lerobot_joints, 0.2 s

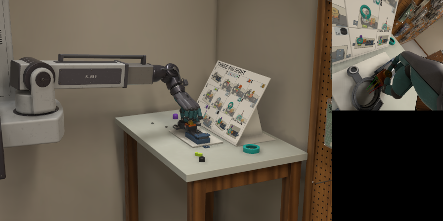R joints -15 84 102 -37 -77 83, 674 66 59, 0 0 -100, 48 -88 0, 3, tips 13 30 105, 18 64 105, 7 33 70, -8 29 64, -17 31 56. Torso joints 704. Base. Camera -84 -1946 733, 30 91 -28, 95 -31 0
{"j1.pos": -15.4, "j2.pos": 83.7, "j3.pos": 102.2, "j4.pos": -36.7, "j5.pos": -77.0, "j6.pos": 83.4, "grip.pos": 3, "thumb_x.pos": 13.2, "thumb_y.pos": 30.5, "thumb_z.pos": 104.5, "index_x.pos": 18.0, "index_y.pos": 63.9, "index_z.pos": 104.9, "middle_x.pos": 6.6, "middle_y.pos": 32.6, "middle_z.pos": 69.9, "ring_x.pos": -7.7, "ring_y.pos": 28.7, "ring_z.pos": 64.0, "little_x.pos": -17.0, "little_y.pos": 31.3, "little_z.pos": 56.3, "t1.pos": 704.3, "forward.pos": 0.0, "left.pos": 0.0, "turn_left.pos": 0.0}

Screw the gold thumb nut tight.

{"j1.pos": -15.8, "j2.pos": 83.7, "j3.pos": 111.8, "j4.pos": -37.0, "j5.pos": -80.5, "j6.pos": 88.2, "grip.pos": 0, "thumb_x.pos": 20.2, "thumb_y.pos": 49.3, "thumb_z.pos": 93.4, "index_x.pos": 22.3, "index_y.pos": 45.8, "index_z.pos": 93.8, "middle_x.pos": 6.6, "middle_y.pos": 32.7, "middle_z.pos": 69.7, "ring_x.pos": -8.0, "ring_y.pos": 29.0, "ring_z.pos": 62.8, "little_x.pos": -16.3, "little_y.pos": 31.4, "little_z.pos": 57.4, "t1.pos": 704.2, "forward.pos": 0.0, "left.pos": -0.1, "turn_left.pos": 0.0}
